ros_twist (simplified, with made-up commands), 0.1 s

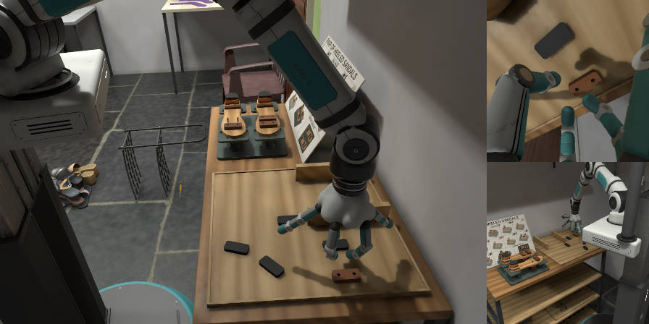R 587 -296 878, 0 1 -100, -19 -98 -1, 39, tips 0 -27 147, 111 -36 131, 16 22 147, -16 22 147, -112 -36 130. Base. Camera 297 -762 1442, 17 81 -56, 97 -24 -4

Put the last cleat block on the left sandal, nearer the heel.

twist: {linear: {x: 0.007, y: -0.076, z: -0.077}, angular: {x: 0.02, y: 0.00, z: 0.00}}
gripper: {position: 0.039}
thumb: {thumb_x: 0.000, thumb_y: 0.000, thumb_z: 0.000}
index: {index_x: 0.000, index_y: 0.000, index_z: 0.000}
middle: {middle_x: 0.000, middle_y: 0.000, middle_z: 0.000}
ring: {ring_x: 0.000, ring_y: 0.000, ring_z: 0.000}
little: {little_x: 0.000, little_y: 0.000, little_z: 0.000}
cmd_vel: {linear: {x: 0.000, y: 0.000}, angular: {z: 0.00}}
